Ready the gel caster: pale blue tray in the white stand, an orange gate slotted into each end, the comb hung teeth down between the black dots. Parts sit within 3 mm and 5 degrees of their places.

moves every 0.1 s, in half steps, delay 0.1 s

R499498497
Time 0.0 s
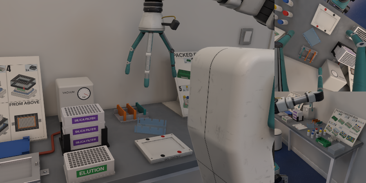C517 R515548440500600500407500462175t500404700i583548700m417548700e605490433

R503510502500506500500t500506500i495497500m505497500
R508530510500516500500t500512500i490494500m510494500
R518556521500528500500t500511500i490494500m510494500
R526580530500540500500t500511500i491495500m509495500
R533596535500546500500t500511500i490495500m510495500
R533604537500550500500t500511500i491495500m509495500e537550509
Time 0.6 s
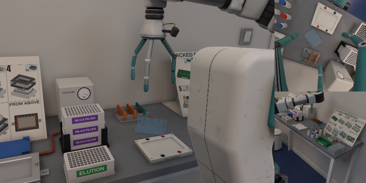C517 R517555442500600500404500473150t500419700i571541700m429541700e608493434

R533606537500552500500t500511500i491494500m509494500e539546506
R533608537503552499500t500511500i491494500m509494500
R531608533503544499500t500503500i496498500m504498500
R527608529503532499500t500513500i483491500m517491500
R520598522500520500500t500503500i497499500m503499500
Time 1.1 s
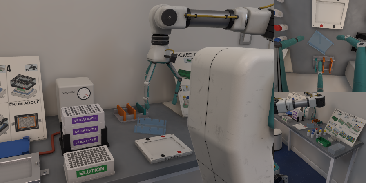C517 R524575450500600500400500507117t500436700i556532700m444532700e614502436

R510584511t500509500i490494500m510494500
R503556502t500496500i506503500m494503500
R501532498
hold
hold
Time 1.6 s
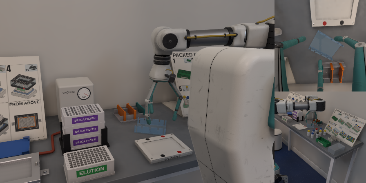C517 R526591453500600499401500515107t500440700i552530700m448530700e616510437

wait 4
R498496496
R496494495
hold
hold
hold
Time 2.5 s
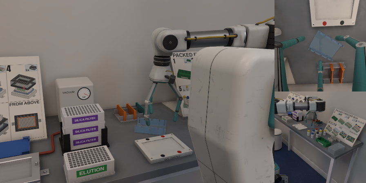C517 R526591453500600500401500515110t500439700i553531700m447531700e616510437

R499500497
R502506497
R504516498
R504528498e507510500
R501536498t500502500i499499500m501499500
R499534497t500507500i494496500m506497500
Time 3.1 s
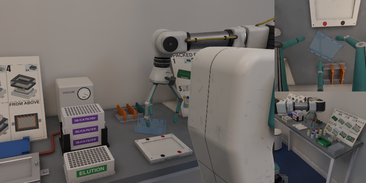C517 R527593453500600500401500515110t500439700i553531700m447531700e617511437

R499526497t500511500i491495500m509495500
R499514497502500501500t500510500i490495500m510495500
Rt500507499i491495499m509495499
Rt500516498i479488497m522488497
R499498497t500525495i466481492m534481492
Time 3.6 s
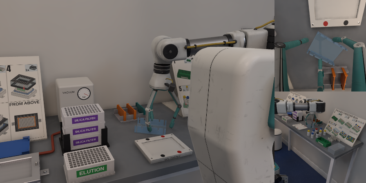C517 R527598453500600500401500515087t500452700i544525700m455525700e617513437

R498490499t500495501i497502500m503502500
R498480499i499506501m501506501
R498466499i499508501m502507501
R500460493500498500500i496505500m504504500
R505464473500486500500i495504500m505503500
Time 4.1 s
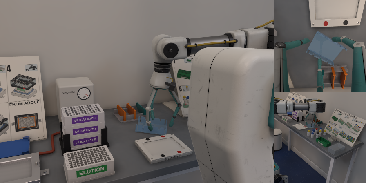C517 R527596453500600500401500515086t500453700i545523700m455524700e617512437

R511472448500472500500i494502500
R515484427500460500500m506500500
R518490415500452500500i493498499m507499499e529492492
R518494410500450500500m507498499
R519496408498450499500i492497499m507497499
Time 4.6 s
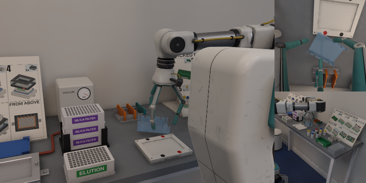C517 R529592444499600500400499498088t500452700i544528700m456527700e620511436

R519498406499450497500i492497499m508497499
R519500408499452497500i492496499m509497499
R516504418500460500500i491497499
R514506433500474500500i491497500
R509506456498486499500i490498500m510497500
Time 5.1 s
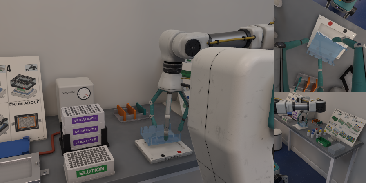C517 R532592427500600501406500466086t500452700i544525699m456525699e623510435

R504502474498494499500i490497500
Ri489498499m511497499
hold
Ri488498499m512498499
hold
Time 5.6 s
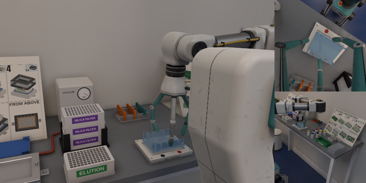C517 R534592422500600500408500460086t500452700i544524700m456524700e623511435

Ri487498499m512498499
R498502496m513498499
R498506496500498500500i486498499
R498512496
R498516496i485497499m514498499
hold
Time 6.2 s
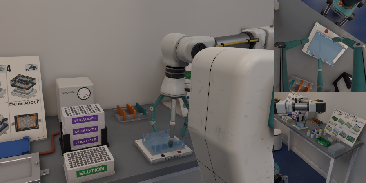C517 R534594421500600500409500460085t500452700i544524700m456524700e623511435

Rm515498499
Ri484498498
hold
Rm516498498
Ri483498498
Rt500496500i486499499m514500499
R501498498t500491500i492503499m508503499
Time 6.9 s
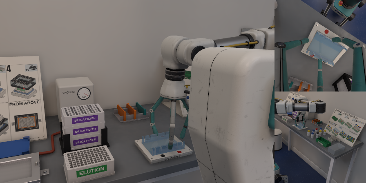C517 R533595421500600500409500459085t500452700i543524700m456524699e623512435

R503500499t500486500i498507500m502507500
R504498500t500489500i501508500m499508500
Ri502507500m497508500
R501490498i504506500m496506500
R499482497i505503500m494502500e509488496
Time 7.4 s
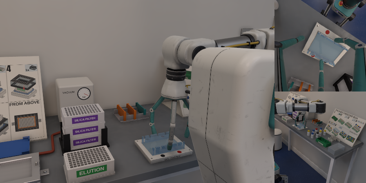C517 R534595422500600500409500459105t500437700i546533700m454533699e624512435

R499464497i507499500m493499500e510476495
R496450502t500502500i500494500m501494500
R479450529t500507500i493492500m508492500
R461460563t500511500i490493500m510493500
R441476595t500511500i490494500m510493500
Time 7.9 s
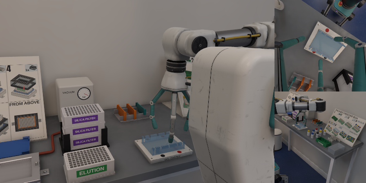C517 R533588424500600500409500459097t500442700i546527700m454527700e624508434

R430486616t500511500i490494500m510494500e444500514
R424492625t500512500i490494500m510494500e434504515
R423496631502502501500t500512500i490494500m510494500e425504514
R421496630t500512500i490494500m510494500e419508513
R423498631t500513500i490494500m511494500e413512511
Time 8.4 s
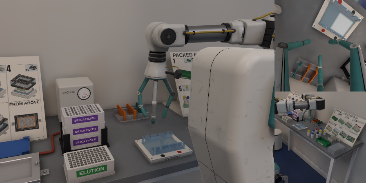C517 R520586446500600499408500460059t500462700i530518700m470517700e612508437

R421498630t500513500i491494500m509495500e403510508
R421498630t500506500i495497500m505497500
R424498625t500504499i496498499m504498499
R431500615i499499500m501499500
R444506593
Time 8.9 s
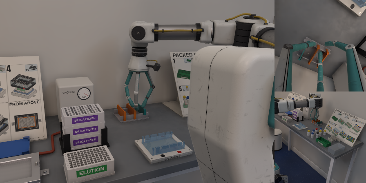C517 R505586472500600498408500460032t500477699i519511699m481511699e593510439

R459510569
R475508541
hold
hold
hold
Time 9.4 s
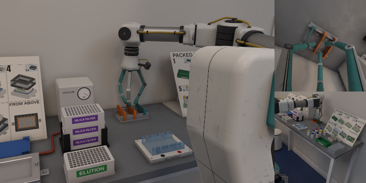C517 R499588483500600499408500460032t500477699i520511700m481511700e579513438

R499498497
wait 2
R503506495
R504514493
R504526493501500498500
R503532495t500501501i497499500m503499500e500510500
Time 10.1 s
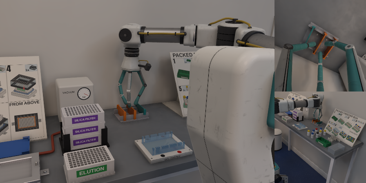C517 R499590483500600500408500460032t500477699i520511700m481511700e580513438

R500530496t500507501i492496500m507496500e498510499
R499524497t500511500i489494500m511494500
Rt500502499i498499499m502499499
R499506497t500509497i489494496m511494496
Rt500503500i498499500m502499500
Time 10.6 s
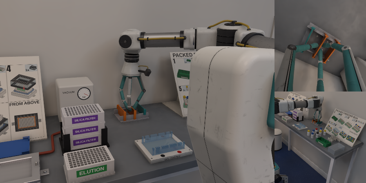C517 R499595483500600500408500460014t500485699i511506699m489506699e580515438

R499498497i499499501
R499486497t500503498i496497498m504497498
R499474497t500517493i479487490m521487490
R499450497t500525489i470482483m530482483
R503434492t500525489i471482483m530482483
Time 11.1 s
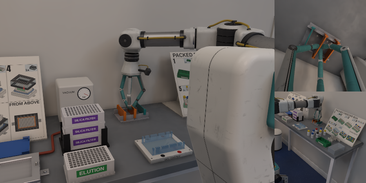C517 R499593483500600500408500460000t500491697i504503697m496503697e580515438

R515428472i470482483
R534434446t500524490
R554452418e591470505
R566470398e607474503
R574486386i471483484e612478499
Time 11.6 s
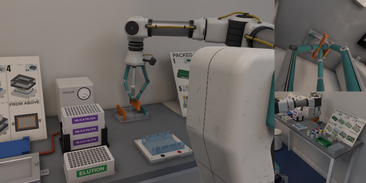C517 R504582475500600501408500460000t500494697i503502697m496502697e587509438

R577494381t500519492i473485485m527485485
R578498379t500518493i475486487m525486487
R578498379t500493503i503502502m497503502
R578498379t500502500i492496498m507496498
R578498379t500511496i482490492m518490492e586496483
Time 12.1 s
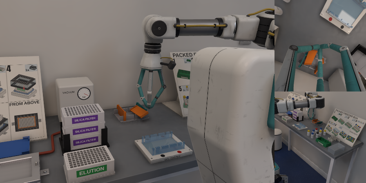C517 R519581453500600501408500460000t500492698i505502698m495502698e608506437

R577498381t500497502i501501501m499501501e585492480
R576500382t500499501i498500500m502500500
R566504395t500499501i503503501m497503501
R546504427t500500501
hold
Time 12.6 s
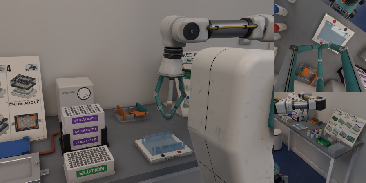C517 R533581432500600501408500460003t500491699i506503699m493503699e624505434

hold
hold
hold
R485500512500500500500t500498499i502501500m498501500
R470500529t500493499i507504500m493504500
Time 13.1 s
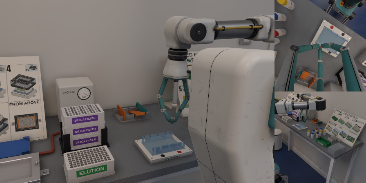C517 R535581429500600500408500460005t500491700i507504699m492504699e626505433

R449504551t500492500i507504500
R432504568
R419506581
R409506592e413506519
R405508596
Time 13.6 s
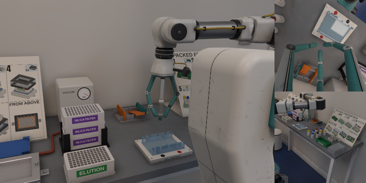C517 R525583440501600500408500460021t500483699i515509699m485508699e617506436

R404508598
R404508598
R404508598
R404508598e387512500
R405508596
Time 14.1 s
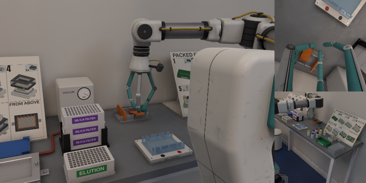C517 R506584459501600499408500460021t500483699i515509699m485508699e598508438

R411508590
R421508581
R436512564
R453514549
R470510529
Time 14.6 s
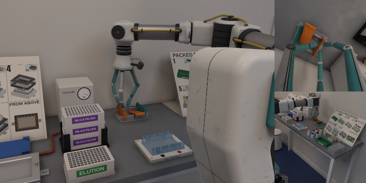C517 R491587476501600499408500460021t500483699i515509699m485508699e575511437

R485506512502500501500
hold
hold
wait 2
R502504497
R503512495
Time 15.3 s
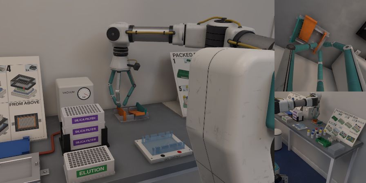C517 R488588479500600500408500460021t500483699i515509699m485508699e570513436

R503526495
R502532497t500503500i498499500m502499500
R502532497t500505500i496498500m504498500
R499524497t500505500i496498500
R499514497t500505500i496498500m504498500
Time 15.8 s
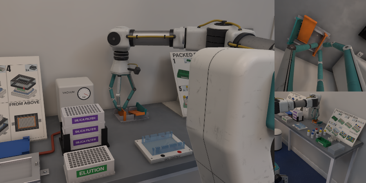C517 R489593479500600500408500460016t500486699i513508699m487507699e571516436

Rt500501500i499499500m501499500
Rt500508497i490494496m510494496
R499496497t500517494i480488491m520488491
R499486497t500522491i474485487m526485487e497490498
R499472497i480486489m520486489
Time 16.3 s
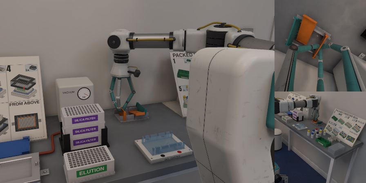C517 R489595479500600500408500460001t500492699i505504697m495504697e571517436

R498450496t500518493i482487491m518487491
R502434489t500516494i484488492m516488492
R512428462t500515494i486488493m514488493
R527434430t500514495i487489494m513489494e559460508
R542452394i488489494e582462511
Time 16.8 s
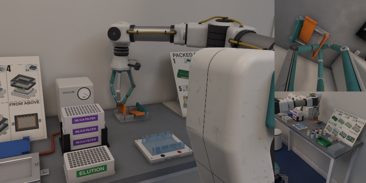C517 R489586478500600500408500460000t500492698i504504697m496504697e572512436

R554470371m512489494e594470512
R558486357t500513495i489489494m511489494e593480509
R562496352t500512495i490490495m509490495e588486506
R561498349498500499500t500511496i488492495m512492495e579486502
R561498349i489493495m511493495
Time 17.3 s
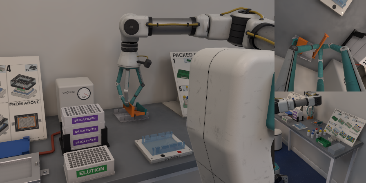C517 R498581455500600501408500460000t500492698i504503698m495503698e589506438

R561498349t500512496i488492495m512493495
R560500351
R556502358t500511496i489492495m511492495e543488496
R551508369i490492495m510492495
R539520400t500510496i490493495
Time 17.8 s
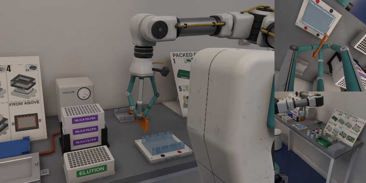C517 R510581427500600501408500460001t500492698i504504698m496504698e601503437

R528528433t500510497i491493496m509493496
R513526464
hold
Rt500509497
Ri492494497m508494497
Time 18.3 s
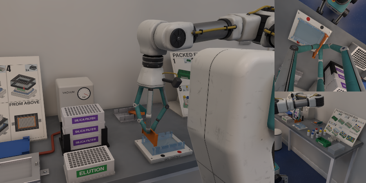C517 R515585414500600500408500460001t500492699i504504698m495504698e603504437

Rt500508497i493495497m507495497
Rt500507497i494495497m506495497
Rt500506498i495495498m505496498
R498500499
R500504500t500507498i494495497m507495497
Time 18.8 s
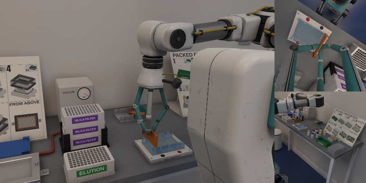C517 R516585414500600500408500460001t500491699i505504698m495504698e603504437

R500510500m506495497
R499516497
R499524497
R499530497i495496498m505496498
R499532497
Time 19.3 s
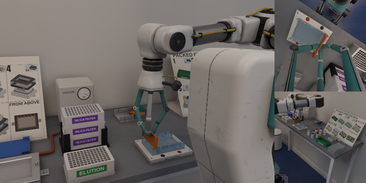C517 R516587414500600500408500460001t500491699i505504698m495504698e603505438

R499530497t500506498
Ri496496498
Rm504496498
hold
hold
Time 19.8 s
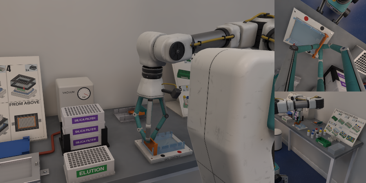C517 R516593414500600500408500460002t500491699i505504698m495504698e603509438

R499502497t500503499i498498499m502498499
Rt500499500i500500501m501500500
R499504497i501500500m499500500
Rt500499500i501501500m498501500
Rt500498500i502501500m498501500
R497496498t500497500i503501500m497501500
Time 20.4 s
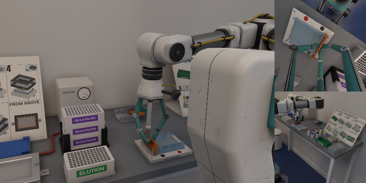C517 R516593414500600500408500460006t500489699i506505699m493505698e603509438

R497488498t500494500i507503500m494503500
R499476497m494503500
R499460497i505502501m495502501
R499448502t500498500i504502501m496501501
R497456531501500498500t500492500i508504500m492504500
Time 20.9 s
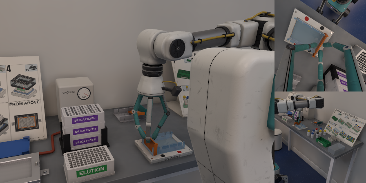C517 R516590414500600500408500460021t500483699i514509699m486509699e603508438

R494472567502500497500t500487500i512506500m488506500e511488497
R491490601t500484500i514508500m486508500e506500499
R489498623502500497500t500484500i514508500m486508500e504506500
R487500634502500497500t500484500i515508500m485509500e499508502
R488500636503500495500t500484500i515509500m485509500
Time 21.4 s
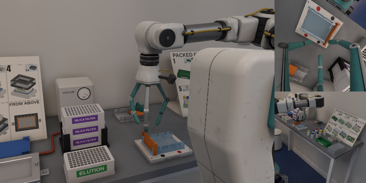C517 R514586429502600501408502460065t500460699i533519699m467519699e604505438

R489500639t500484500i515509500m485509500
R487500638503500495500t500485500i514508500m486508500
R489502639
R489502639505500496500e461508502
R489502639
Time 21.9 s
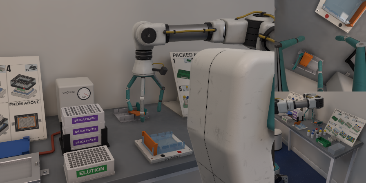C517 R512586456505600501408505460112t500437699i554531700m446531699e600508438

R488500636505500496500
R489500627
R492502615505500496500
R494502593504500498500
R494504570
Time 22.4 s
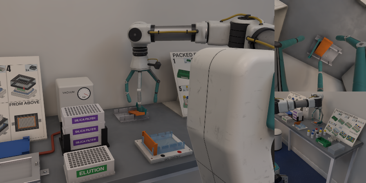C517 R511587482507600502409507460113t500437699i555531700m445531699e589510438

R495504542
hold
hold
hold
hold
R501508498
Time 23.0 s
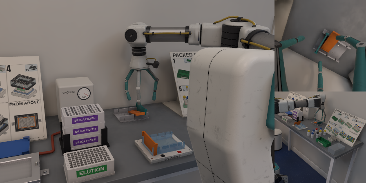C517 R510588489508600503409508460113t500437699i555531700m445531699e583512438

R500520500e498508499
R501528498
R499528497
R501522494
R503518488
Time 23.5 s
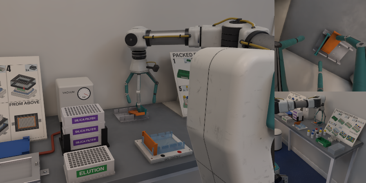C517 R510592489508600503409508460113t500437699i555531700m445531699e584513438

R507510481
R509504475
R511500471
R511498471
R509498478
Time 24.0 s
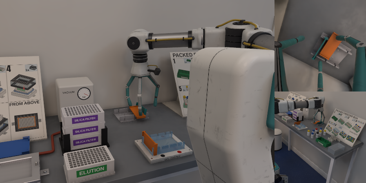C517 R512594486507600503409508460113t500437699i555531700m445531699e587514439

hold
hold
hold
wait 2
R499498494
hold
